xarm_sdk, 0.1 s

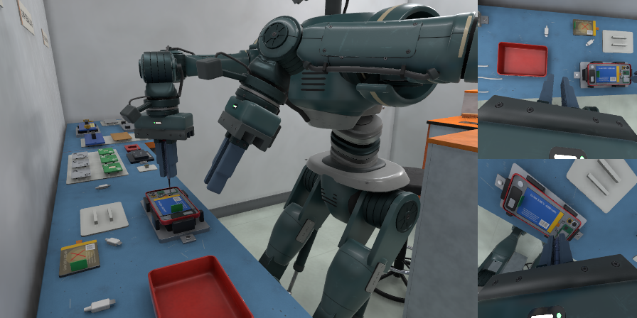R 450 -5 84, -1 -1 -100, 75 -66 0, 9. L 438 233 135, 49 -11 -87, -20 -98 1, 16. Base. Camera 592 629 290, -42 -86 -28, -90 44 -2
right.set_servo_cartesian([450.5, -4.6, 84.3, 180.0, 0.5, 48.6])
right.set_gripper_position(69)
left.set_servo_cartesian([437.9, 232.5, 135.2, 179.2, -30.0, -11.4])
left.set_gripper_position(121)
base.move(0.0, 0.0, 0.0)

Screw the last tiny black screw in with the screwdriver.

right.set_servo_cartesian([450.5, -4.6, 81.3, 180.0, 0.5, 46.6])
right.set_gripper_position(0)
base.move(-0.1, 0.0, 0.0)
